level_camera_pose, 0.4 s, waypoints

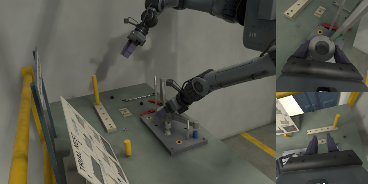R -81 281 1117, -62 74 -26, -38 0 92, 32. L 93 500 911, -49 69 54, 74 0 67, 80. Camera 587, -3 40 92, 100 6 0
R480570529438574474462500592032 L523625478451569554574500567080

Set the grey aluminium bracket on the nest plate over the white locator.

L523626478451568554574500567070
